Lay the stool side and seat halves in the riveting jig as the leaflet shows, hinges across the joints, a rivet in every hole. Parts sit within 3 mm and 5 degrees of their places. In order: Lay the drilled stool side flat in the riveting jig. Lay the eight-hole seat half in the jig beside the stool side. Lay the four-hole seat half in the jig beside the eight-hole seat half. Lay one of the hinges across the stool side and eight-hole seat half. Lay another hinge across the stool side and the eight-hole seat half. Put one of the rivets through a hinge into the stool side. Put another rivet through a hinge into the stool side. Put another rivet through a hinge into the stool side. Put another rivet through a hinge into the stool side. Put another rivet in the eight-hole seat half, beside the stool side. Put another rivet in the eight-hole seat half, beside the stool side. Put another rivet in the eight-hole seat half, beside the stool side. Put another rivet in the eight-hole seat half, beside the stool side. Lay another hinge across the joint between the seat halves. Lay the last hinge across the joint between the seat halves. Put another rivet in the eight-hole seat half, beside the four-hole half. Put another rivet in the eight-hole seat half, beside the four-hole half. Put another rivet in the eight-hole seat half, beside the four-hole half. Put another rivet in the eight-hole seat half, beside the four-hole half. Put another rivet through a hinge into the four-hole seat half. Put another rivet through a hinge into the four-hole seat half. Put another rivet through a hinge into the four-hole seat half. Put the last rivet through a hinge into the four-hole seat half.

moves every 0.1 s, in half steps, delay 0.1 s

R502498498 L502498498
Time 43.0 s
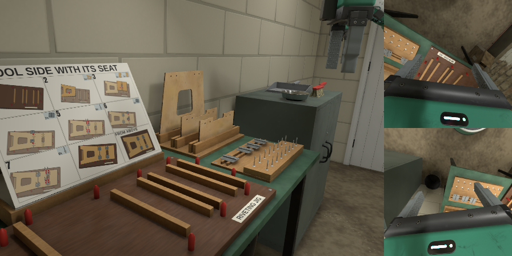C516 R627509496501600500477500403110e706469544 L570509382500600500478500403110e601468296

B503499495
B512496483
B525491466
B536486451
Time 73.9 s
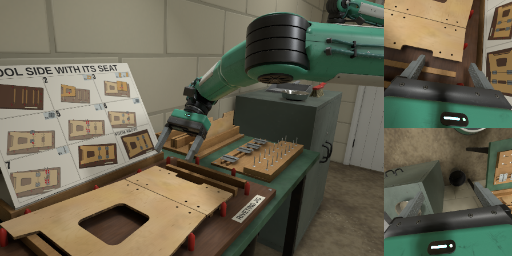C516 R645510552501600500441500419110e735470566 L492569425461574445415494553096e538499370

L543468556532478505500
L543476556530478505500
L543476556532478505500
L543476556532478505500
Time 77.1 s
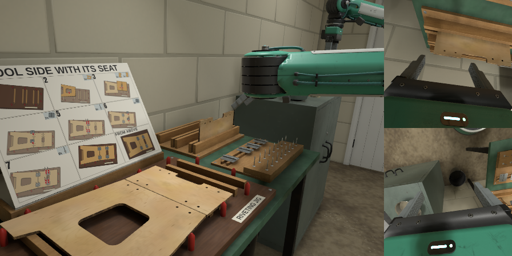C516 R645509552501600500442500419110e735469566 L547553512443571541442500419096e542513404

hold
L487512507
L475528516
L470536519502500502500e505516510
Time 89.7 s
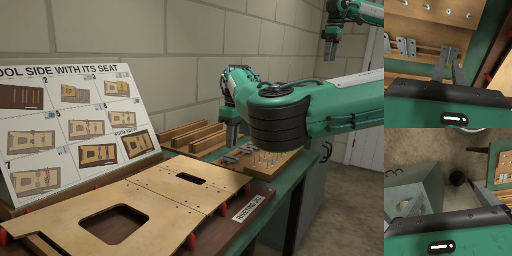C516 R645509552501600500441500419110e735469566 L534576458499600500441499419018e540529366

L498518498
L498532498500498498500
L500538498500498496500
L500534498
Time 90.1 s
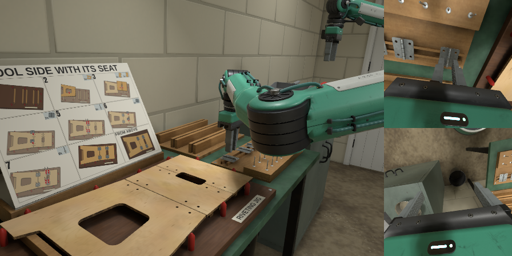C516 R645509552501600500441500419110e735469566 L534581458500600500442500418018e541531366

L500524498
L500514498
L500506498
hold
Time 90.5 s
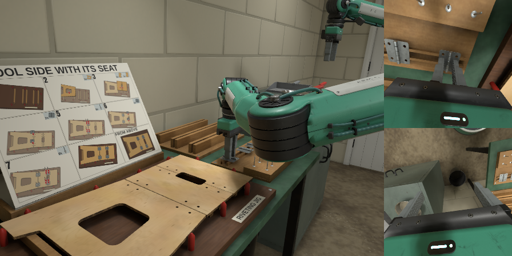C516 R645509552501600500441500419110e735469566 L534585458500600500442500418018e542533366

hold
L502498498
L502498498500500500482
hold
hold
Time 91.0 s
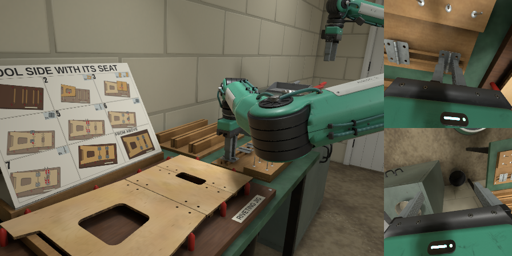C516 R645509552501600500441500419110e735469566 L534585458500600500442500418005e542533366

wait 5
L500500498
hold
hold
L497464494
L489430487
L469420465
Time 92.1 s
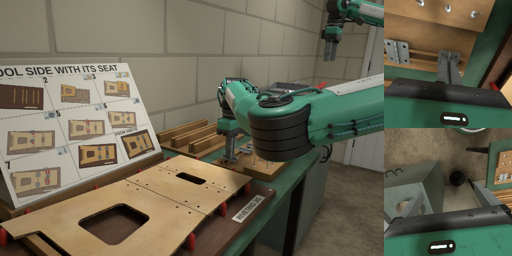C516 R645509552501600500441500419110e735469566 L533581458500600500442500418005e541530365

L447436443e496460457
L430458426
L423476419
L421488417
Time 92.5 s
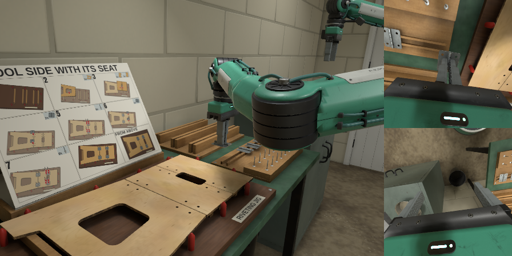C516 R645509552501600500441500419110e735469566 L522569446501600500442500419005e541524354

L419490417
L421492417
L421494417
L421494417e509486467
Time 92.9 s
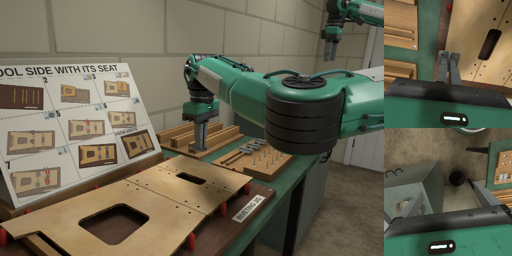C516 R645509552501600500441500419110e735469566 L505568429501600500442501418005e543522343

L421492417e506480472
L423490419500500502500
L423492419
L425494421
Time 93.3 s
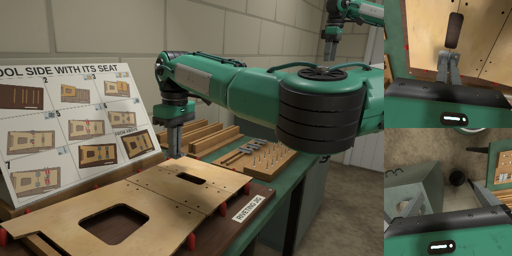C516 R645509551501600500441500419110e735469566 L488567412501600500442501419005e545519338

L430492426
L443492441
L458494456
L478496476
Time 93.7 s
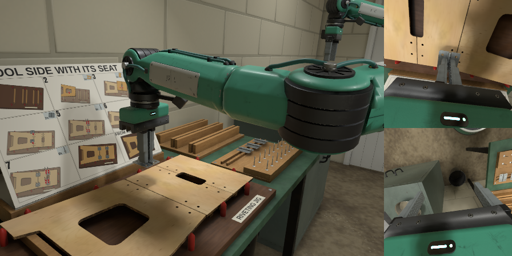C516 R645509551501600500441500419110e735469566 L474566397501600500442501418005e545518338

hold
hold
hold
hold
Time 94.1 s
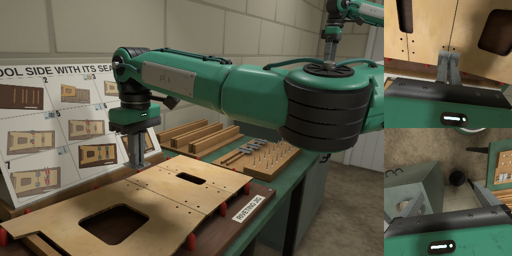C516 R645509551501600500441500419110e735469566 L472566395500600500442500418005e545518338

hold
hold
L504496502
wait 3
L500520500500502500500
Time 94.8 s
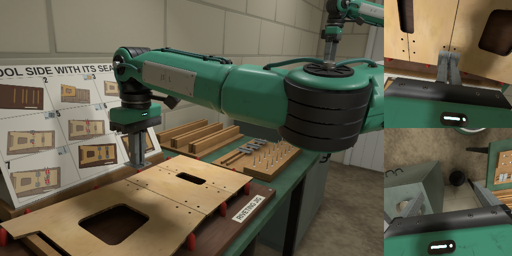C516 R645509551501600500441500419110e735469566 L472566396500600500442500418005e545518338

L498542500
L498550500498502502500
L500544498
L502532498
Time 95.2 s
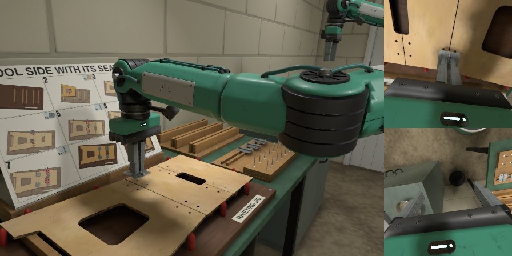C516 R645509551501600500441500419110e735469566 L471574396500600499441499419005e545521339

L504520498e497504506
L502510500e497498506
L502504500
L502502500
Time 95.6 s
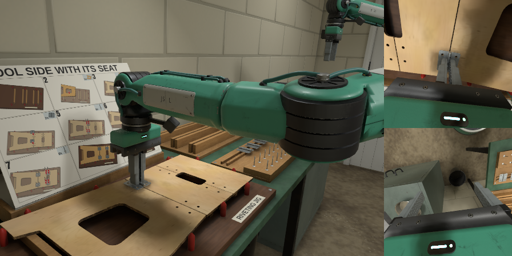C516 R645509551501600500441500419110e735469566 L471578396500600499441499419005e545521339

hold
hold
L502498500500500500511
hold
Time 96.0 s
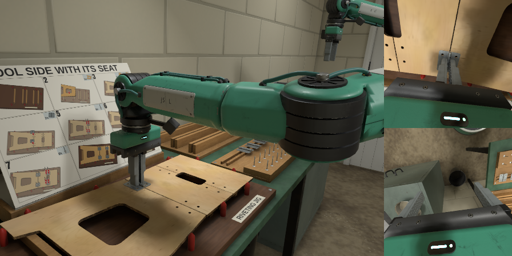C516 R645509551501600500441500419110e735469566 L472579396500600499441499419013e545521339

hold
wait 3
L502484498
L506468503
L524456524
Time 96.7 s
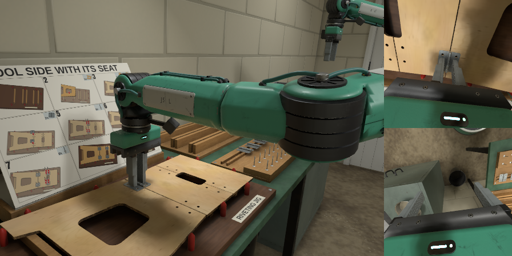C516 R645509551501600500441500419110e735469566 L472577396500600499441499419016e545521338

L548454546
L564466566
L574484577
L577496581e494504518
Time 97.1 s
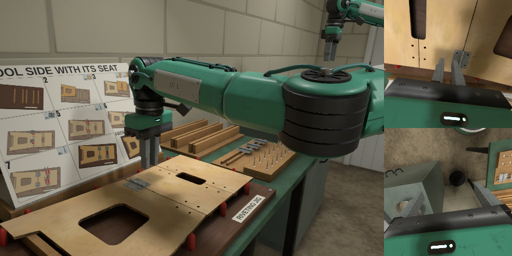C516 R645509551501600500441500419110e735469566 L482570406499600499441499419016e545520339

L579498581
L577498581
L579500581
L577498579502500500500
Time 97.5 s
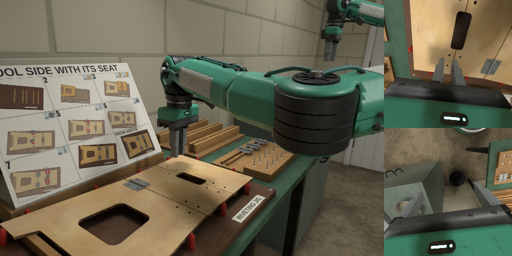C516 R645509552501600500441500419110e735469566 L498570424499600499441498419016e543522344

L577498579
L577498579e487506551
L577498581500500500500
L577498579
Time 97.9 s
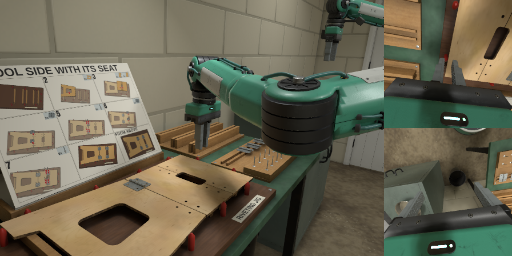C516 R645509552501600500441500419110e735469566 L514570441499600499441499419016e541524354

L577498579
L575498579
L577498581
L577498579e497506578
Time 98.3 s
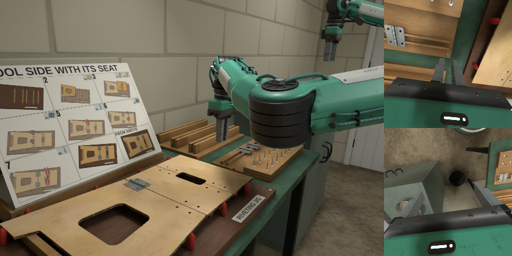C516 R645509552501600500441500419110e735469566 L530570458499600499441499419016e540527368

L575500579
L572504575502500502500
L566512566
L548524546
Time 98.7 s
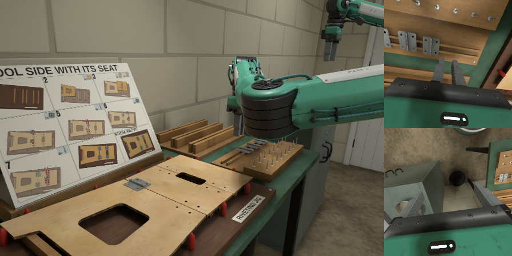C516 R645509552501600500441500419110e735469566 L545570474498600500441498419016e541529384

L528532527
L511522509
hold
hold
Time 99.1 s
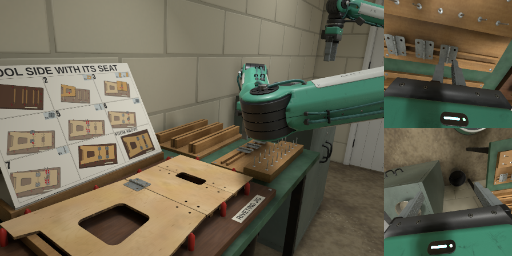C516 R645509552501600500441500419110e735469566 L550575480498600500441498419016e542531388

L500498498
L500502498
L498518498500498496500
L498536498501498494500
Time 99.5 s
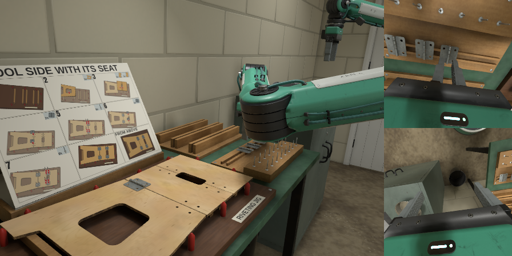C516 R645509552501600500441500419110e735469566 L550577480499600500442499419016e542532388

L498540498
L500534498
L500524496
L500514498
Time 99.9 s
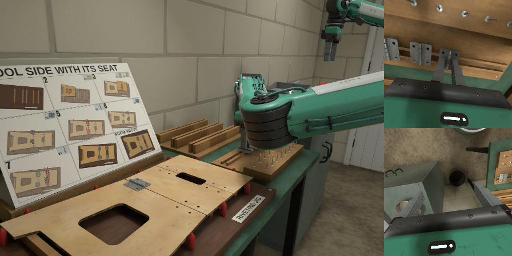C516 R645509552501600500441500419110e735469566 L550585480500600500442500419016e543536387

L500506498
hold
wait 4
L500498496
L501498494
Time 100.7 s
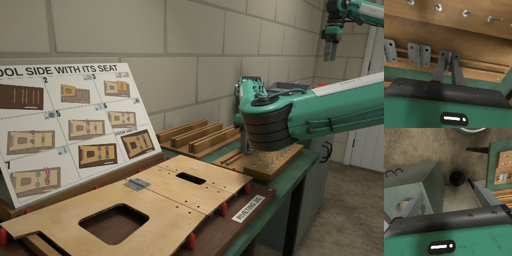C516 R645509552501600500441500419110e735469566 L550586480500600500442500419016e543536387

hold
hold
hold
L500498498500500500484
hold
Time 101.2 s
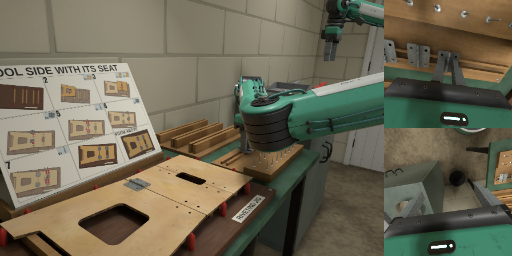C516 R645509552501600500441500419110e735469566 L550586479500600500442500419016e543536386

hold
hold
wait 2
L498466496e494480499
L495434488e489464493
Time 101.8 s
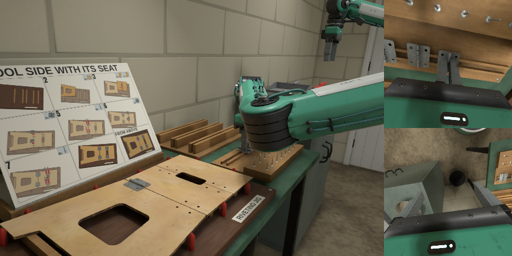C516 R645509552501600500441500419110e735469566 L550585479500600500442500419005e543535386

L483422460
L472436431
L462456412
L458476404
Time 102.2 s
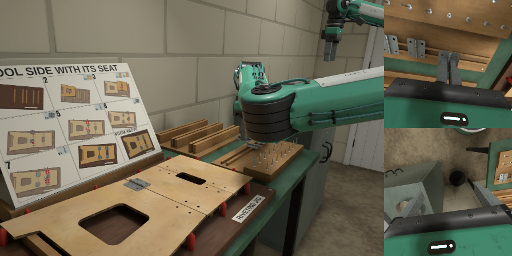C516 R645509552501600499441500419110e735469566 L545571470500600500442500419005e540528375

L457488402
L457492400
L457494400e510482405
L457496400
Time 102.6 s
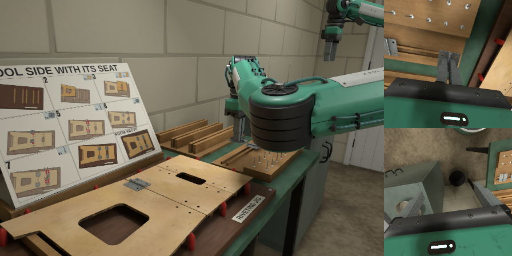C516 R645509552501600499441500419110e735469566 L536569449500600500442500419005e541526355

L457494402
L457494400500500500500
L457494400
L457494400
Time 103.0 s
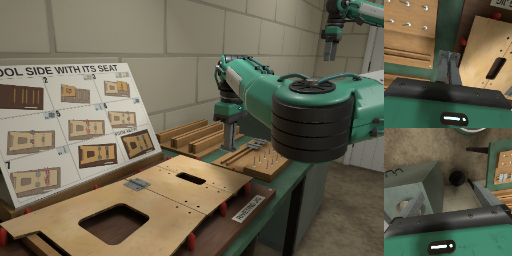C516 R645509552501600500441500419110e735469566 L527568429500600500442501419005e546522336

L457494402
L457494402
L457494402e534474437
L457494400
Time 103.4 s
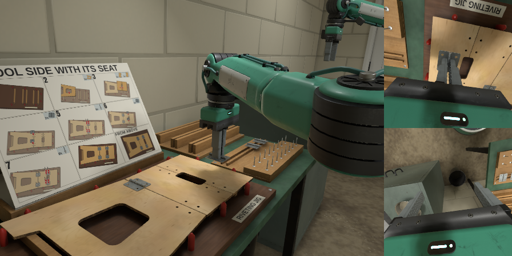C516 R645509552501600500441500419110e735469566 L517567408501600501442501419005e554518321

L457494400
L458494402
L460494408
L463494414
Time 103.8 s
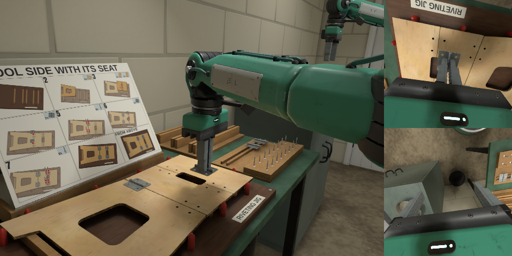C516 R645509551501600500441500419110e735469566 L508566388501600501442501419005e561514310

L470494429
L479496448
L488496473
L497496490
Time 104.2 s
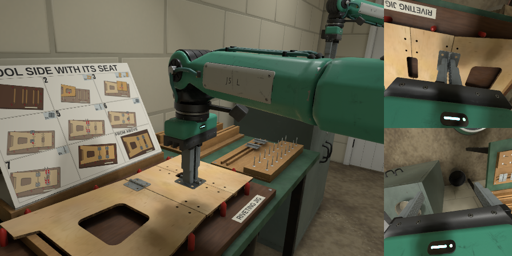C516 R645509551501600500441500419110e735469566 L502566374501600500442501419005e565512305

hold
hold
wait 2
L504498502
L504498504
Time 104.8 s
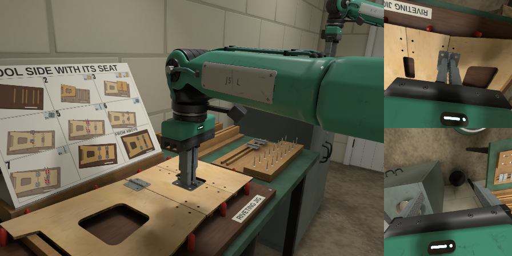C516 R645509551501600500441500419110e735469566 L502565374500600500442500419005e565512305

L504498502
hold
hold
L502520500
L502540500500502502500
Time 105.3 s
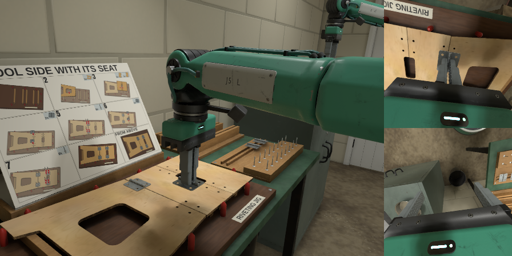C516 R645509551501600500441500419110e735469566 L502566374500600500442500419005e565512305

L502550500
L502544500
L502532500500500500500
L502520500
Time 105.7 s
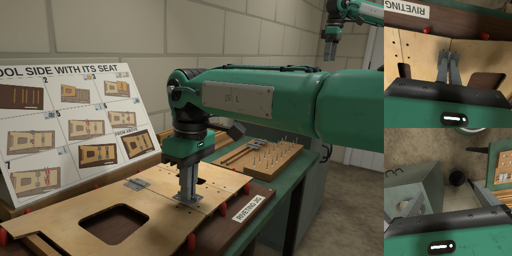C516 R645509551501600500441500419110e735469566 L502576374500600500441500419005e565514306

L502510498
L502506498
hold
hold
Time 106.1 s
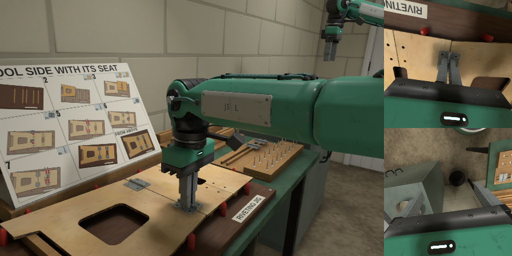C516 R645509551501600500441500419110e735469566 L502579374500600500441500419005e565514306

hold
L502498502500502500500
L502498502500502500511
hold
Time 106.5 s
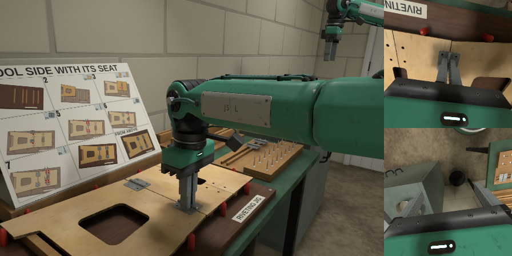C516 R645509551501600500441500419110e735469566 L502579374500600500440500420015e564514306

hold
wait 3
L502484500
L506470503500500500504
L522458524
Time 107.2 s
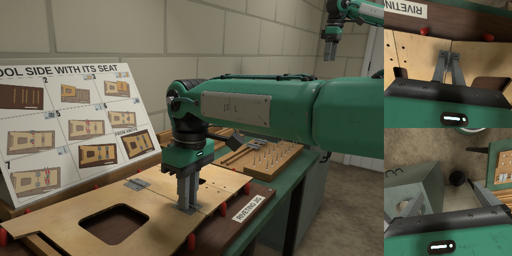C516 R645509551501600500441500419110e735469566 L502577375500600500440500420017e565514306

L538456550
L552468571e480500522
L559486582
L563496586
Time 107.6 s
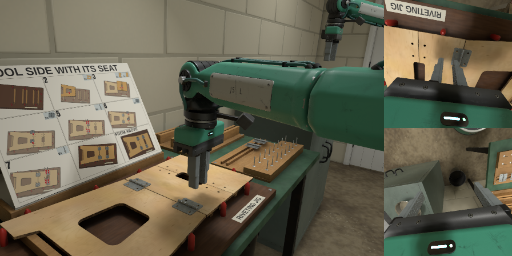C516 R645509551501600500441500419110e735469566 L510570386500600500440500420020e561514309

L563500586
L563500586500498500500
L563500584
L563498586
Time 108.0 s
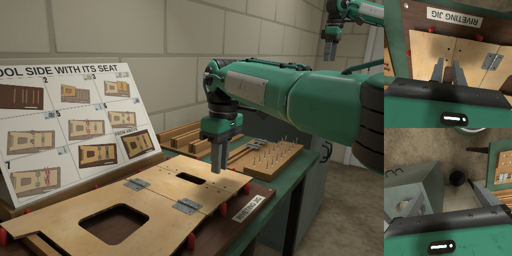C516 R645509551501600500441500419110e735469566 L523570404500600500441499419020e555518318

L561498584e464518563
L563500586e464516569
L563500584
L561500582502498500500
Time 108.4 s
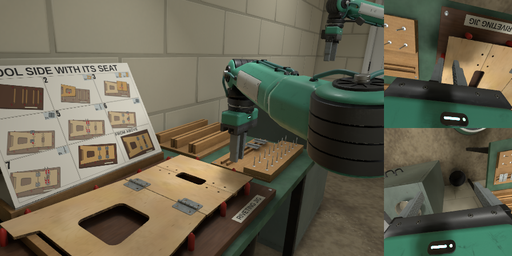C516 R645509552501600500441500419110e735469566 L536570422500600500441499419020e548522332

L557502579
L550512569
L540524552
L524534528500500498500
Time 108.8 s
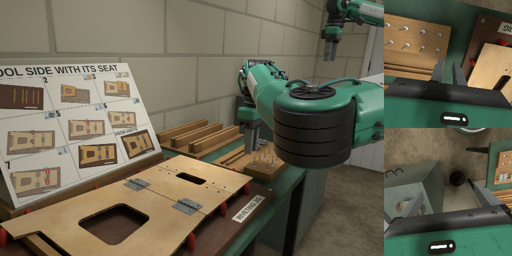C516 R645509552501600500441500419110e735469566 L547572437499600500442500419020e544527346

L511538513
L504530502
L502522498
L500510498
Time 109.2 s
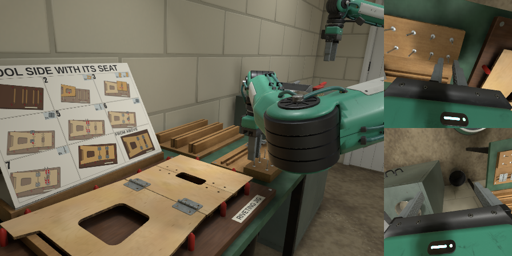C516 R645509552501600500442500419110e735469566 L549579440500600500442500419020e544531348

hold
hold
L502498498
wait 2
L500498496
hold
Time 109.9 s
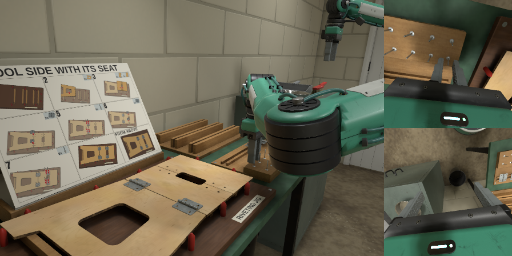C516 R645509552501600500441500419110e735469566 L549580440500600500442500419020e544531347

hold
hold
L502500498500500500480
hold
